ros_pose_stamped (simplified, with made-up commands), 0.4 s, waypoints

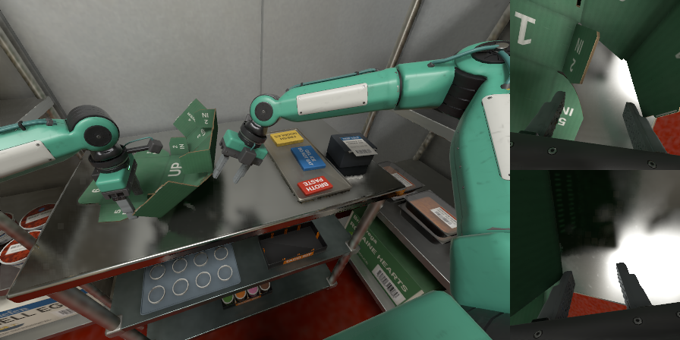R 559 -82 93, 2 53 -84, -3 -84 -53, 52. L 558 156 70, -1 0 -100, -100 4 1, 71. Base. Head -18 40. Camera 136 -26 468, 73 -24 -65, -31 -95 0
right_pose: {position: {x: 0.5594, y: -0.0818, z: 0.0926}, orientation: {x: -0.960, y: 0.016, z: -0.006, w: 0.278}}
right_gripper: {position: 0.0516}
left_pose: {position: {x: 0.5579, y: 0.1564, z: 0.0702}, orientation: {x: 0.694, y: -0.720, z: -0.002, w: 0.003}}
left_gripper: {position: 0.0715}
base: {forward: 0.0000, left: 0.0000, turn_left: 0.000}
head: {pan: -0.313, tilt: 0.698}

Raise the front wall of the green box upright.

right_pose: {position: {x: 0.5568, y: -0.0909, z: 0.0957}, orientation: {x: -0.960, y: 0.016, z: -0.006, w: 0.279}}
left_pose: {position: {x: 0.5604, y: 0.1635, z: 0.0741}, orientation: {x: 0.694, y: -0.720, z: -0.001, w: 0.007}}
left_gripper: {position: 0.0555}
base: {forward: 0.0000, left: -0.0002, turn_left: 0.000}
